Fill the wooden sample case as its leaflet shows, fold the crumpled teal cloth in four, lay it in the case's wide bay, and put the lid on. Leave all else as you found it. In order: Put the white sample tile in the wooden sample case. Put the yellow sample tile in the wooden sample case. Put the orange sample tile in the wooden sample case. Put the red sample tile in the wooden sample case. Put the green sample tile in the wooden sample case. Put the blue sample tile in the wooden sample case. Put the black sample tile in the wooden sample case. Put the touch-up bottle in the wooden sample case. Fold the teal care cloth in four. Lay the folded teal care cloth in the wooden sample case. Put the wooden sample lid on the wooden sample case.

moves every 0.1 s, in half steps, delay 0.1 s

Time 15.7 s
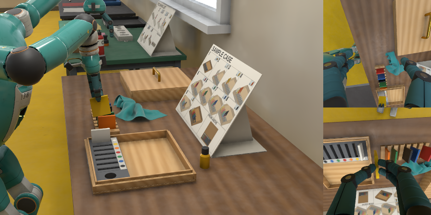C521 R448616574510599509477494597002t500489645i512509647m488509646e417570503 L433590693500600500600500500110t500564646i512437646m488437646e386550748

R508522399500500493500
R507554432
R505580468499500498500
R502560489
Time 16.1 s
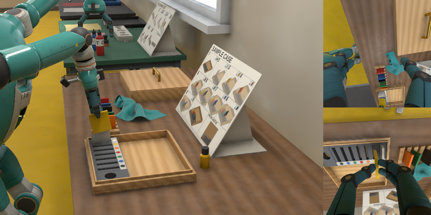C521 R450625556514599509477494597002t500489645i512509647m488509646e400569490 L433589693500600500600500500110t500564646i512437646m488437646e386550748

R501522497
hold
R498502501
hold
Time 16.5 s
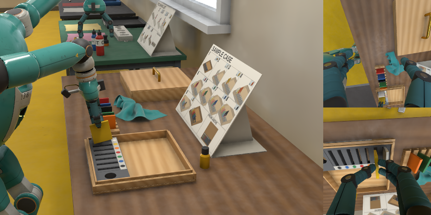C521 R450630555514599508477495597002t500489645i512509647m488509646e399572489 L433589693500600500600500500110t500564646i512437646m488437646e386550748

hold
R503508493513498505500
R504514488524498510500
R504516488517500508500
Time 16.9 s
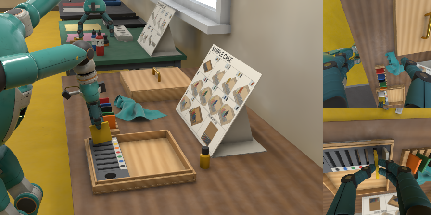C521 R450631555511598515476488596002t500489645i512509647m488509646e398572488 L433590693500600500600500500110t500564646i512437646m488437646e386550748

R502514496507500503500
R497510499501500502500
R496506501499500506500
R504510502496500515500e526506513
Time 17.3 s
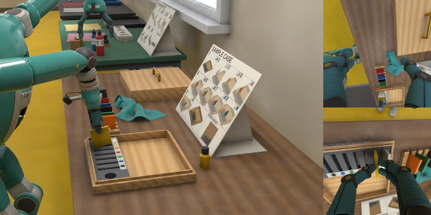C521 R450634554508598520477482596002t500489645i512509647m488509646e395573487 L433590693500600500600500500110t500564646i512437646m488437646e386550748

R513516505494500523500i500486493
R514524510495500521500
R508530512496500512500t500512494i500489495m500491496
R501518509t500504499i500496499m500497499
